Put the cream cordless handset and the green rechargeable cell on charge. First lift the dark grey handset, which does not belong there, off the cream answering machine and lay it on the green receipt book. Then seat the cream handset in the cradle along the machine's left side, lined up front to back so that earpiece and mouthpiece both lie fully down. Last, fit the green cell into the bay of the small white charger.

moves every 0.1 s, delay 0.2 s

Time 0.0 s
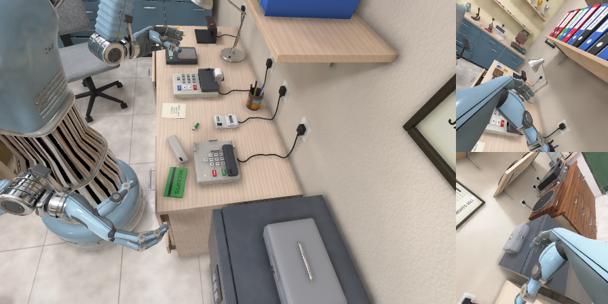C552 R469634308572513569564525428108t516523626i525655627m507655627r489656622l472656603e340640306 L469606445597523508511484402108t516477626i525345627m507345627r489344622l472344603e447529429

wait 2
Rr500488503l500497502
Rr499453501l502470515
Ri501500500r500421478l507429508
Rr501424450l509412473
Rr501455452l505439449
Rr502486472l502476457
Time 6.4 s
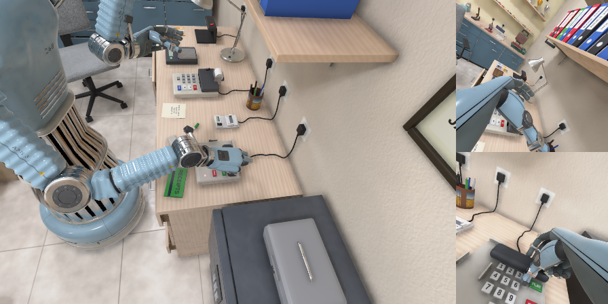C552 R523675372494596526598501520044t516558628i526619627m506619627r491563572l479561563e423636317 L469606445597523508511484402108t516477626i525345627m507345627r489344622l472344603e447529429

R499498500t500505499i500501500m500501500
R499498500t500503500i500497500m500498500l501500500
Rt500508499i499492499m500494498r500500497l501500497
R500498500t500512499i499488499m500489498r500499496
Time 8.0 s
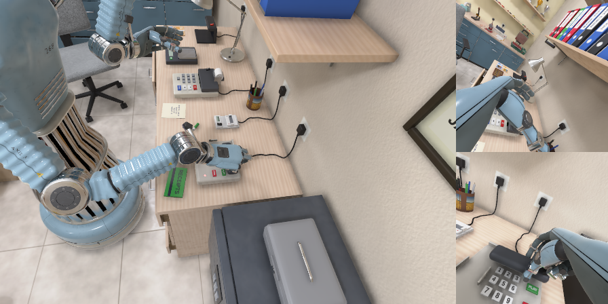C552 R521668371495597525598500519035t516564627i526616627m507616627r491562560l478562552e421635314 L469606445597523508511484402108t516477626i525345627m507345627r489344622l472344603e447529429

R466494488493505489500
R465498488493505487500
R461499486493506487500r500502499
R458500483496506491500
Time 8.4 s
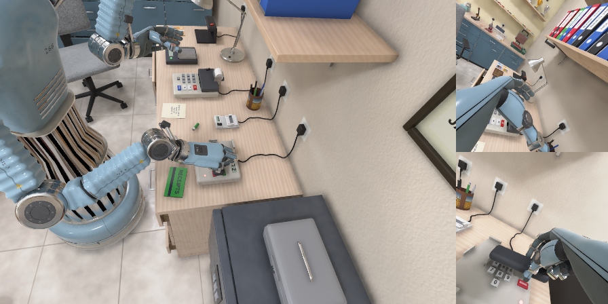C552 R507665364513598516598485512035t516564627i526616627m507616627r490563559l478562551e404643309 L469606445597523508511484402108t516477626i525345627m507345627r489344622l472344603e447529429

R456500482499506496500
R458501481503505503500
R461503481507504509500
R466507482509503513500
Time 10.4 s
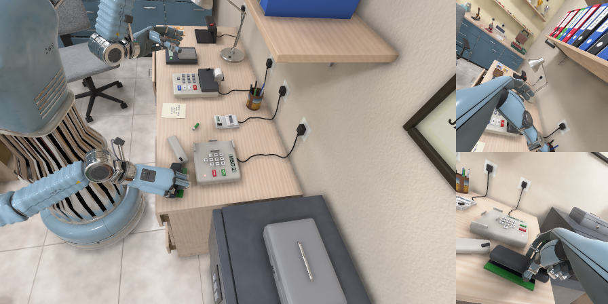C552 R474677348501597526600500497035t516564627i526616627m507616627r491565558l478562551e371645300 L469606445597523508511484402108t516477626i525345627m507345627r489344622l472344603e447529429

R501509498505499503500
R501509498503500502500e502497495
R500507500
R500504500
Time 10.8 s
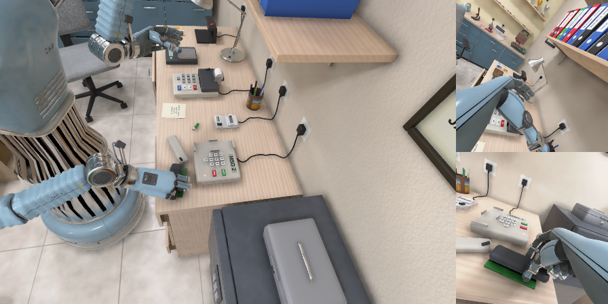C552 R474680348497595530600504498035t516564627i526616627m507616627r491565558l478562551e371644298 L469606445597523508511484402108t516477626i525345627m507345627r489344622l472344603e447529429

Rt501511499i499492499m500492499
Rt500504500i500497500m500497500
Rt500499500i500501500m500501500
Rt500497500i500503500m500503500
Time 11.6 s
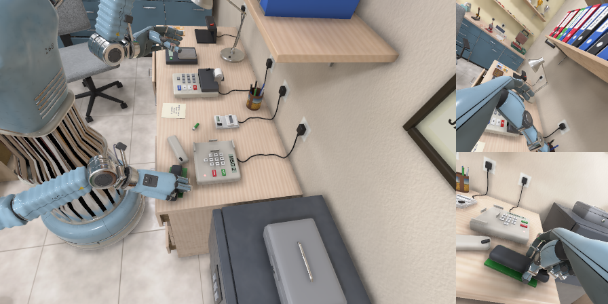C552 R474681348497595530600503497047t516558628i526622628m507622627r491564559l478562552e371644298 L469606445597523508511484402108t516477626i525345627m507345627r489344622l472344603e447529429

hold
Rr499501505l501501504
Rr500500503l501500502
Rr500500503l501500502
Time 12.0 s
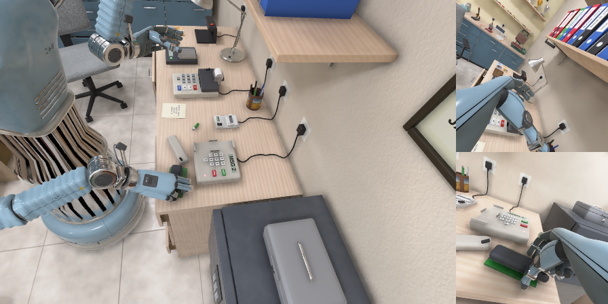C552 R474681348497595530600503497057t516552628i525626628m507626627r491563568l479561560e371644298 L469606445597523508511484402108t516477626i525345627m507345627r489344622l472344603e447529429

hold
R500497501t500499500i500502500m500502500r500500502l501500502
R500486502
R500475504499500499500
R498474514497497496500
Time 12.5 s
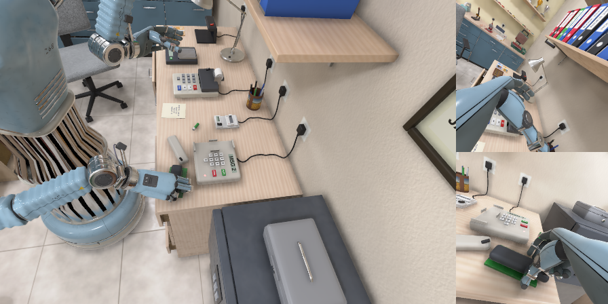C552 R474680348497595530600504497058t516551628i525627628m507627627r491563571l479561562e372644298 L469606445597523508511484402108t516477626i525345627m507345627r489344622l472344603e447529429

R496479526494494492500
R495486531492492489500
R495492531491491488500
R495497531490491489500
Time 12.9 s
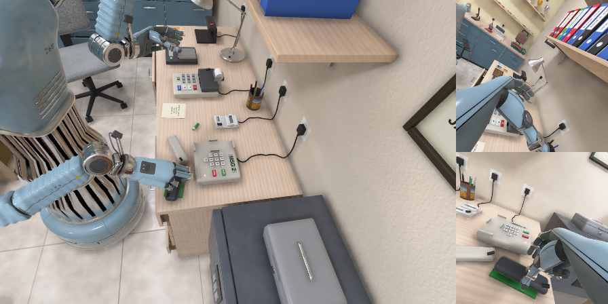C552 R473670356505597524600495503060t516551628i525628628m507628627r491563571l479561563e373646301 L469606445597523508511484402108t516477626i525345627m507345627r489344622l472344603e447529429

R495499532489490490500
R496500534489490493500
R496500535488490496500
R496500535487489499500e525505511
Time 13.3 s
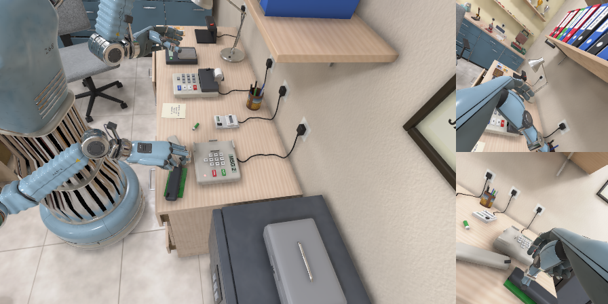C552 R472669369518598510596480520060t516551628i525628628m507628627r491563571l479561563e372650308 L469606445597523508511484402108t516477626i525345627m507345627r489344622l472344603e447529429

R497500534486489502500e532503511
R498501533487490505500e536503516
R498501533487491506500
R497503532488491506500
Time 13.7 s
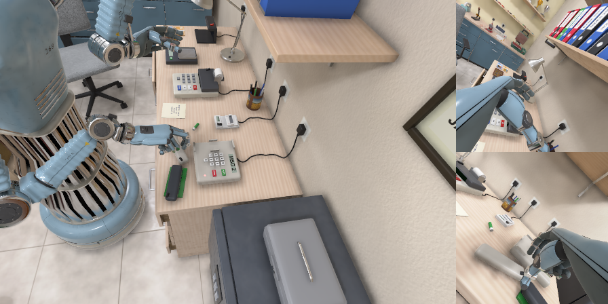C552 R470669383519598493591485538060t516551628i525628628m507628627r491563571l479561563e385652315 L469606445597523508511484402108t516477626i525345627m507345627r489344622l472344603e447529429

R497505530490492505500
R498509522495495503500
R499511513498498501500
R499508505
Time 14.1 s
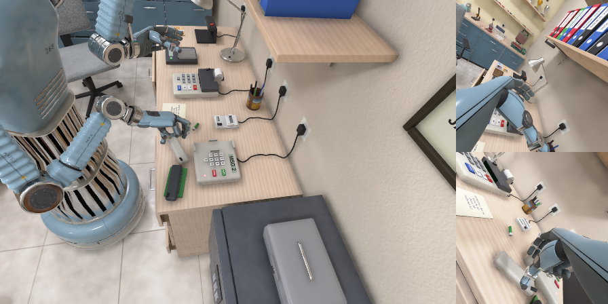C552 R468671396514597478586499550060t516551628i525628628m507628627r491563571l479561563e396652325 L469606445597523508512484402108t516477626i525345627m507345627r489344622l472344603e447529429

hold
hold
hold
R500506500
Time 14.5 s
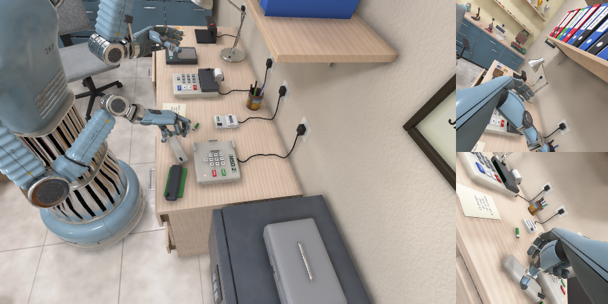C552 R468674398513596477586500551060t516551628i525628628m507628627r491563571l479561563e395653326 L469606445597523508511484402108t516477626i525345627m507345627r489344622l472344603e447529429

R500513500
R499516499
R500515500t500504500i500495500m500495500
R500513500
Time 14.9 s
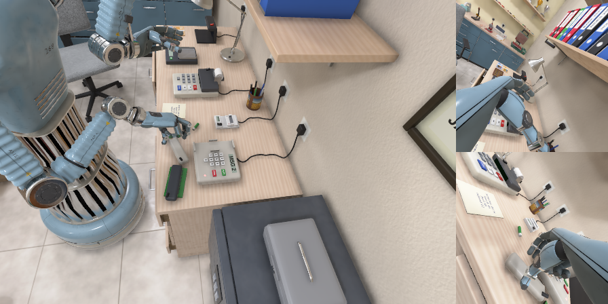C552 R468678398513596477586500551060t516551628i525628628m507628627r491563571l479561563e393653325 L469606445597523508511484402108t516477626i525345627m507345627r489344622l472344603e447529429

R499509500t500501500i500501500m499500500
Rt500503500i500499500m500498500r500500499l501500499
R500501500t500501500m500499500r499500500l501500500
Rt500502500i500496500m500496500r500500499l501500499
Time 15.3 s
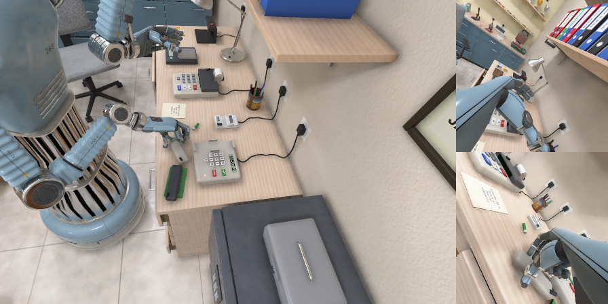C552 R468683398513596477586500551055t516554628i525625628m507625627r491563571l479561563e392653325 L469606445597523508511484402108t516477626i525345627m507345627r489344622l472344603e447529429

Rt500503500i500496500m500496500r500500501l501500500
Ri500495500m500495500
Rt500503500i500495500m500495500
Rt500503499i500495500m500495500
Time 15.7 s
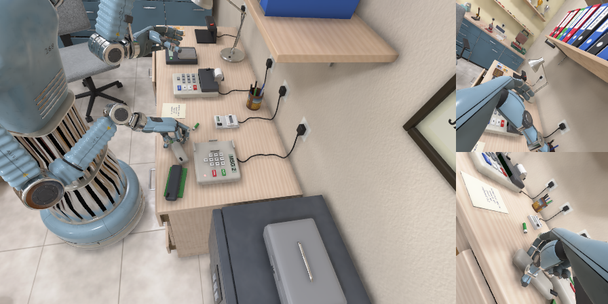C552 R468683398513596477586500551046t516557628i525620628m507620627r491563571l480561563e392653325 L469606445597523508511484402108t516477626i525345627m507345627r489344622l472344603e447529429

Ri500495500m500495500
Rt500503499i500495500m500495500
Rt500499500i500495500m500500499
Rt500503500i500498499m500498499r500500499
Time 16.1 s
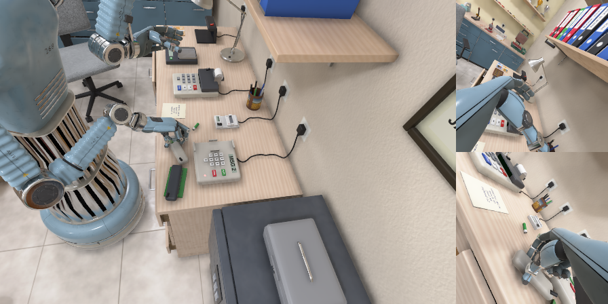C552 R468683398513596477586500551038t516560627i525615628m507615628r491563572l480560563e392653325 L469606445597523508511484402108t516477626i525345627m507345627r489344622l472344603e447529429

Rt500510500i500495499m500494499r500500496l500500497
Rt500516498i499493498m500491498l501500496
Rt501516498i499492499m500491498r499500496
Rt501515498i499490499m499490498r499500496l501500496
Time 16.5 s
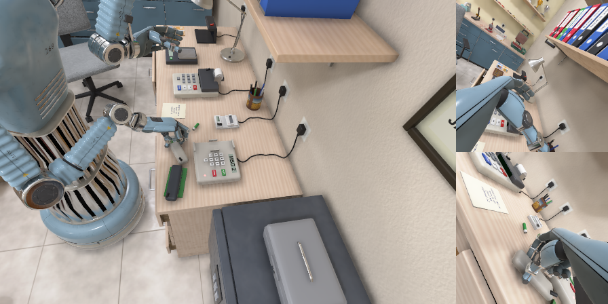C552 R468683398513596477586500551035t516562628i526614627m507614627r491563569l479561560e392653325 L469606445597523508511484402108t516477626i525345627m507345627r489344622l472344603e447529429

Rr499500496
Ri499490498r500500496l501500497
Rr500500496l500500497
R500493500
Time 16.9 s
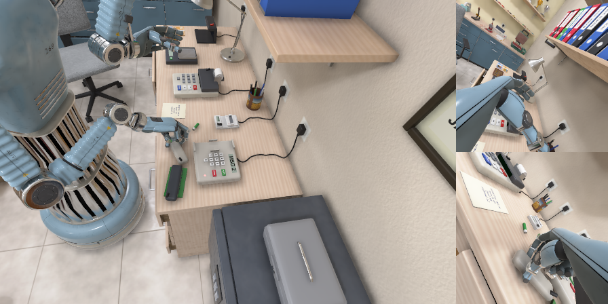C552 R468683398513596477586500551035t516563627i526614628m506614627r491563565l479561556e392653325 L469606445597523508511484402108t516477626i525345627m507345627r489344622l472344603e447529429

R500480500r499500496l500500497e509498500
R502471500500497500500e516494495
R505469499501491501500r500501497l500501497e520490487
R507474497502486501500e522487479
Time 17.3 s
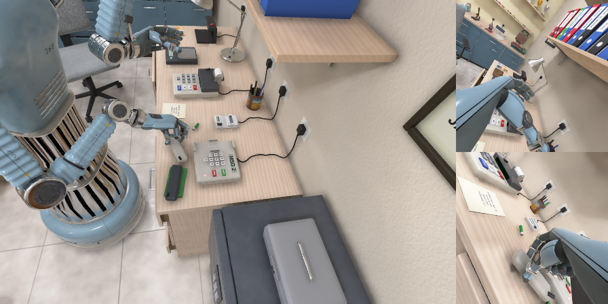C552 R468675398514597478585500552034t516563627i525614627m506613627r490562560l479561553e395652324 L469606445597523508511484402108t516477626i525345627m507345627r489344622l472344603e447529429

R509481497503482501500
R511486497503481500500r499502499l501501499
R513487497502481500500
R514490496502482500500
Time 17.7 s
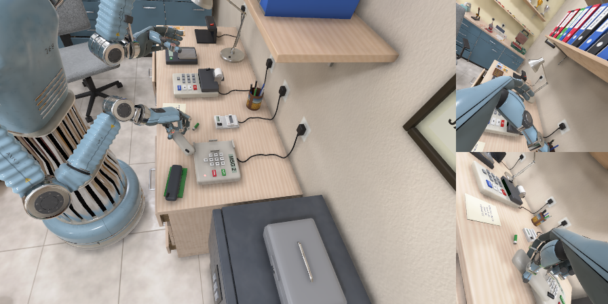C552 R472667397517597485569499572034t516563627i525614627m506613627r491563558l478562551e405645313 L469606445597523508511484402108t516477626i525345627m507345627r489344622l472344603e447529429

R515492496502482500500
R516494495502481499500
R517495495501481499500
R518497495501481499500
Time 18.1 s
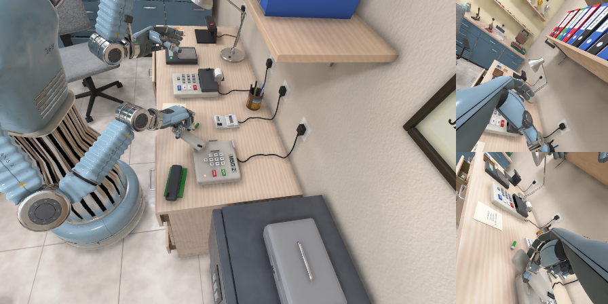C552 R479663396521598493546497589034t516563627i525614627m506613627r490564558l478563551e415633303 L469606445597523508511484402108t516477626i525345627m507345627r489344622l472344603e447529429

R518498496500482499500
R519498495499482499500
R518499495499482499500
R518500496498482499500
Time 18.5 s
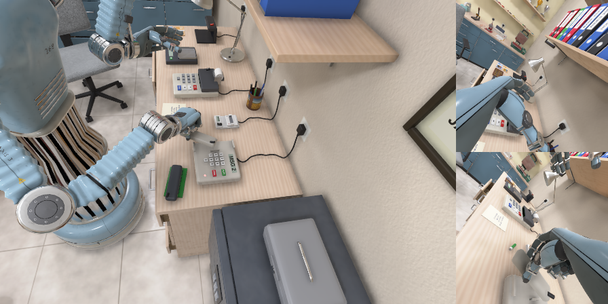C552 R487662395523597499519497598034t516563627i525614627m506613627r490564558l478563551e426621300 L469606445597523508511484402108t516477626i525345627m507345627r489344622l472344603e447529429

R517500497498481498500
R518502496498482498500
R519507496498484498500
R515511498499488498500
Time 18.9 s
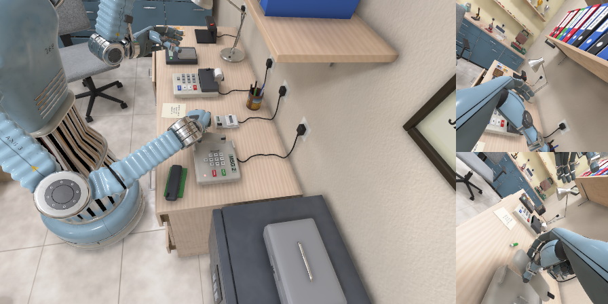C552 R495663394525597503491499600034t516563627i525614627m506613627r490564558l478563551e434617307 L469606445597523508511484402108t516477626i525345627m507345627r489344622l472344603e447529429

R508513499
R503511499
hold
hold
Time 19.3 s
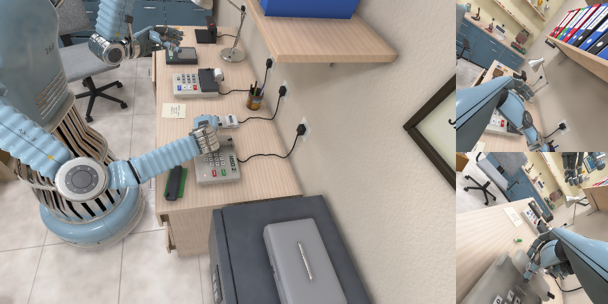C552 R499668393526596505480500598034t516563627i525614627m506613627r490564558l478563551e438618314 L469606445597523508511484402108t516477626i525345627m507345627r489344622l472344603e447529429

hold
R499503500499499496500
R498508500498499493500
R498509500498500494500
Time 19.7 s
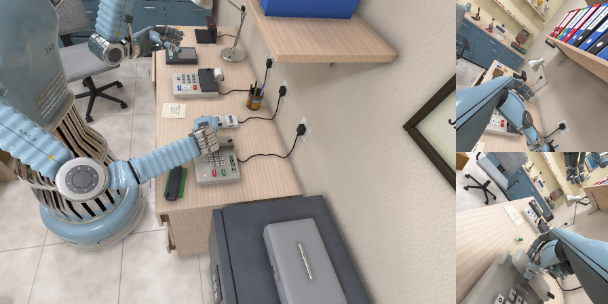C552 R499669393528596505480501598034t516563627i525614627m506613627r490564558l478563551e437618314 L469606445597523508511484402108t516477626i525345627m507345627r489344622l472344603e447529429

R499509500
R500507500
R500506500
hold
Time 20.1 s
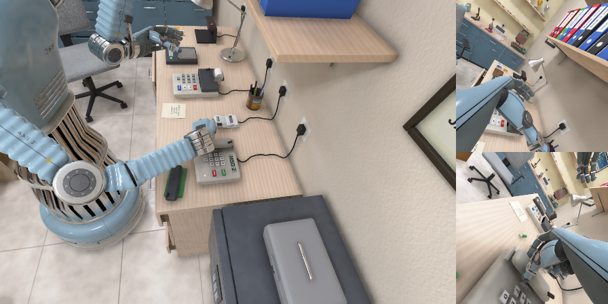C552 R499673393533594503480504598034t516563627i525614627m506613627r490564558l478563551e436620313 L469606445597523508511484402108t516477626i525345627m507345627r489344622l472344603e447529429

Rt501511499i499493499m500493498
Rt500504500i500497500m500497500
Rt500499500i500501500m500501500l500500501
Rt500497500i500503500m500503500l500500501
Rt500495501i500505500m500505500l500500499
Rt500489501i500512500m500513500r500500502l501498504
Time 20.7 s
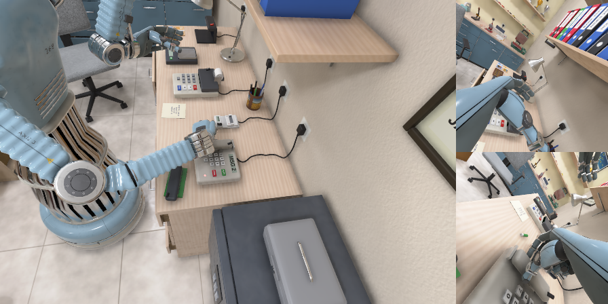C552 R499674393533594503480504598037t516561628i525615627m506615628r490564558l478563551e436620314 L469606445597523508511484402108t516477626i525345627m507345627r489344622l472344603e447529429

Rt500491500i500510500m500510500r500498509l501500504
Rt500496500i500506500r500499506l502499508
Rm500501499l501500503
Rt500501500r500499505l502498505
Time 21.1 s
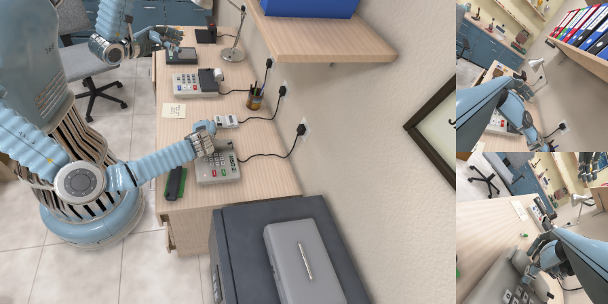C552 R499674393533594503480504598058t516551628i525626627m506626628r490563563l478562555e436620314 L469606445597523508511484402108t516477626i525345627m507345627r489344622l472344603e447529429

Rl501499504
hold
Rr500500503l501501502
Rr500501502
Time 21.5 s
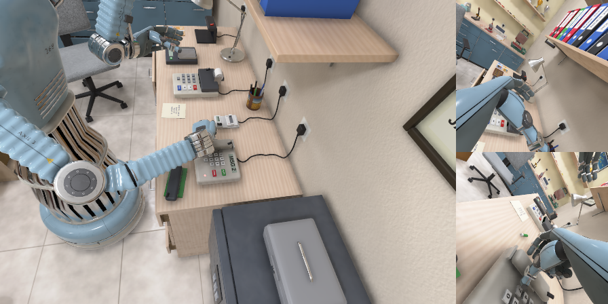C552 R499674393533594503480504598057t516552628i525626627m506626627r490562569l479560561e436620314 L469606445597523508511484402108t516477626i525345627m507345627r489344622l472344603e447529429

Rr500501502 Lr500502501
Lr499521504l501509507
Lr499568492l504547516
Li501500500r501581466l508583497
Lr502566452l507582460
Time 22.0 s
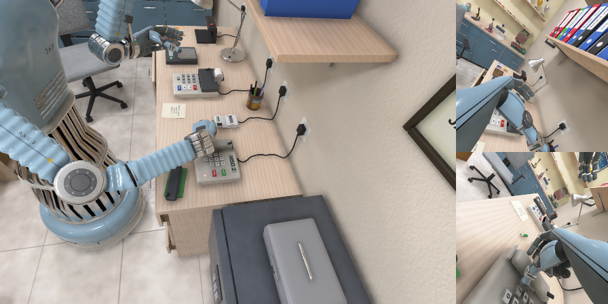C552 R499674393533594503480504598057t516552628i525626627m506626627r491563571l479561563e436620314 L469606445597523508511484402108t516477626i525345627m507345627r487372626l473359613e447529429

Lr502529458l504546448
Lr501509479l500513463
Ll501500488
Lr501500497
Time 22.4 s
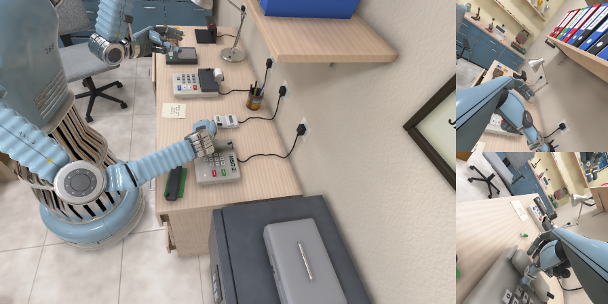C552 R499674393533594503480504598057t516552628i525626627m506626627r491563571l479561563e436620313 L469606445597523508511484402108t516478627i526345627m507345627r490437575l478439569e447529429

R500497500t500499500i500501500 L500501500499499499500t500495501i500507500m500507500l502500496
R500484500 L500506498494495497500t500488500i500512500m500512500l501500496
R499471497 L501512496489491495500t500489500i500512500m500512500
R494463489500502500500 L502513496487490494500t500492499i500512500m500512500
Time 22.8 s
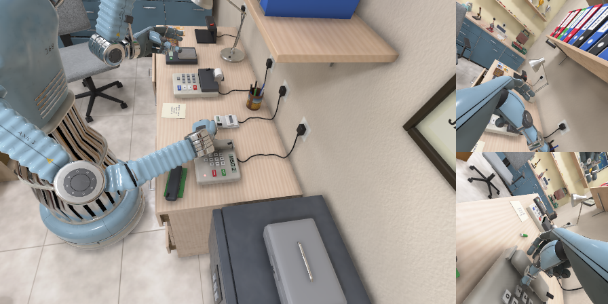C552 R500671393533594503480504598058t516552628i525627627m506626627r491563572l479561563e436619313 L469607445597521510514480403104t516472627i526352628m506351627r491437572l479439564e448530429

R488464479501505501500 L502513496486490494500t500490500i500512500m500512500
R481474467503508501500 L502513495486490494500t500492501i500512500m500512500
R476485459504510501500e464494455 L502514495487490494500i500512500m500512500
R474493456504511501500 L502514495487490494500t500494499i500512500m500512500
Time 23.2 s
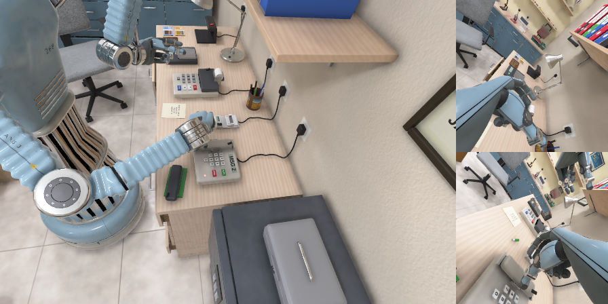C552 R495656384533594502487502599058t516551628i525627627m506626627r491563572l479561563e431614300 L470613444596514522526459413078t516462629i526367627m506367627r491437571l479439563e449533433

R474496455504511501500 L502513495487490494500t500493500i500512500m500512500
R474498455503511502500 L502513495486490494500t500489500i500512500m500512500
R474498455503511502500 L502512495487490494500t500489500i500505500m500505500
R474498455502512501500 L502512496487489495500t500489499i500505500m500505500
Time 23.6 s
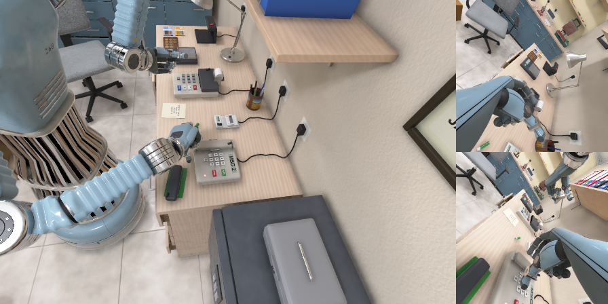C552 R484654364532595502504497600058t516551628i525627627m506626627r491563572l479561563e412611281 L472619442593510535534440427054t516453628i526382627m506382627r491437571l479439563e451535436

R474498455501512501500 L502513496487489495500t500488499
R474498456501511502500e455473479 L503512495487490494500t500496500i500501500m500501500
R475498456500511502500 L503512495487490494500t500497500i500504499m500504499r500500499l501500498
R475498455499512502500 L503512495487489494500t500496499i500501500m500501500r499500500l501500500
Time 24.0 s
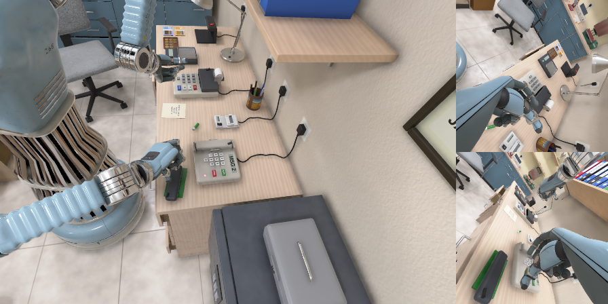C552 R473653344531595499522494597058t516551628i525627627m506626627r491563572l479561563e391602269 L473625440587510548538424447037t516439627i526386627m506386627r491437571l479439563e452537441

R474498455499512502500 L503512496487489495500t500495500i500503500m500502500r500500499l501500499
R474498456498512502500 L503512495487489495500t500490499i499504500m500504499r500500496l501500496
R475498456498512501500 L503512495488489494500t500499500i500499500m500499500r500500501l501500500
R477499457498512501500 L503511495488489494500i500497500
